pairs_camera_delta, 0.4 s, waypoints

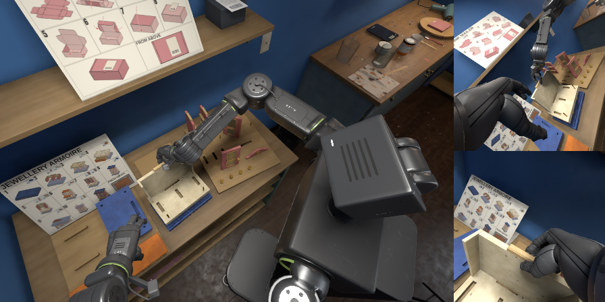R -244 54 860, -28 66 70, -67 -66 35, 6, tips 13 30 104, 18 48 105, 7 48 105, -8 34 49, -17 32 45. L -214 219 557, -5 34 94, 10 94 -33, 66, tips 13 0 105, 20 -79 105, 5 -78 105, -8 -34 55, -18 -33 50. Base. Camera 1069, 4 -53 -85

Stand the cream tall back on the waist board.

R: position x=+1 y=+4 z=+6 rotation rx=+0.2 ry=-0.6 rz=-0.1 grip=-6 thumb thumb_x=+5 thumb_y=+35 thumb_z=-21 index index_x=-2 index_y=-18 index_z=-8 middle middle_x=-3 middle_y=-16 middle_z=-10 ring ring_x=+0 ring_y=+0 ring_z=+0 little little_x=+0 little_y=+0 little_z=+0 | L: position x=+0 y=+0 z=+0 rotation rx=+0.0 ry=+0.0 rz=+0.0 grip=-1 thumb thumb_x=+0 thumb_y=+1 thumb_z=-1 index index_x=+0 index_y=+1 index_z=+0 middle middle_x=+0 middle_y=+0 middle_z=+0 ring ring_x=+0 ring_y=+0 ring_z=-1 little little_x=+0 little_y=+0 little_z=+0 | base forward=+0 left=+0 turn_left=+0.0
